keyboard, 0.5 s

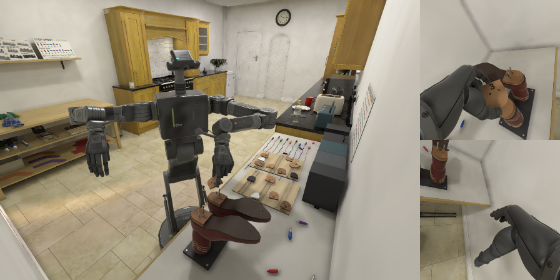R -439 453 687, 0 100 0, 34 0 -94, 96, tips 15 -12 123, 21 106 124, 4 106 125, -13 107 122, -28 104 102. L 22 485 630, -16 97 -18, -16 16 97, 42, tips 15 -7 125, 15 -84 126, 6 -44 63, -10 -43 56, -22 -42 51. Base. Camera 778, 0 44 90, 100 0 0

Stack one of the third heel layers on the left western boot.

L> a45 f6 s74 k1 q31 j14 x15
